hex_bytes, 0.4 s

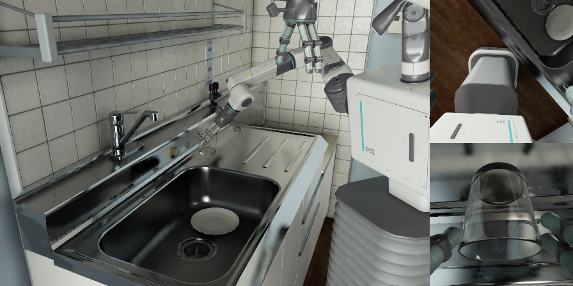R -22 510 1434, -55 79 26, -43 0 -90, 78, tips 0 -48 145, 12 46 146, -12 46 146. L 192 123 868, 0 100 0, -34 0 94, 126, tips 0 75 145, 12 -74 147, -12 -74 147. Camera 759, 0 35 94, 100 0 0

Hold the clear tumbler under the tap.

84A80D8A78117F97F390980089380080073C7F08007397F0800800800800800800000800800800800800800800800800
